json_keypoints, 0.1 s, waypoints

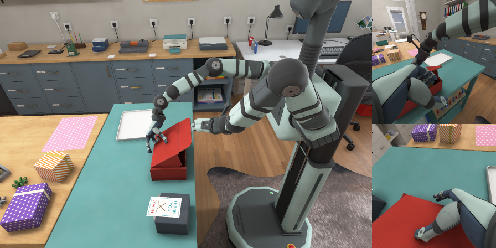R 636 36 100, -38 72 -58, 83 -1 -56, 81, tips 12 -7 103, 20 89 104, 5 89 105, -8 34 56. L 426 7 190, -14 -70 -70, -98 20 0, 45, tips 12 -10 104, 17 -68 105, 3 -68 105, -11 -69 102. Base. Camera 488 782 788, 2 -80 -60, -100 1 -4
{"right": {"points": [681.6, -50.4, 170.3, 594.4, 36.5, 128.3, 677.9, 35.0, 72.2], "thumb": [12.5, -7.2, 102.8], "index": [20.0, 88.9, 104.4], "middle": [5.4, 89.2, 105.4], "ring": [-8.2, 33.6, 55.5]}, "left": {"points": [442.1, 91.2, 274.6, 393.6, 13.7, 190.3, 457.7, 1.0, 190.5], "thumb": [12.4, -10.3, 104.2], "index": [17.4, -68.3, 105.4], "middle": [3.4, -68.2, 105.2], "ring": [-10.5, -68.6, 102.5]}, "base": [0.0, 0.0, 0.000]}

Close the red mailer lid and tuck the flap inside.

{"right": {"points": [680.5, -50.0, 170.6, 594.0, 37.0, 127.2, 678.4, 35.4, 72.5], "thumb": [11.6, -6.3, 102.8], "index": [19.9, 88.6, 104.6], "middle": [5.3, 89.4, 105.4], "ring": [-8.2, 33.6, 55.6]}, "left": {"points": [442.6, 90.3, 274.8, 395.2, 12.1, 190.5, 459.6, 0.0, 191.0], "thumb": [13.1, -10.5, 104.1], "index": [17.3, -67.6, 105.0], "middle": [3.7, -68.6, 105.2], "ring": [-10.5, -68.8, 102.5]}, "base": [0.1, -0.1, 0.000]}
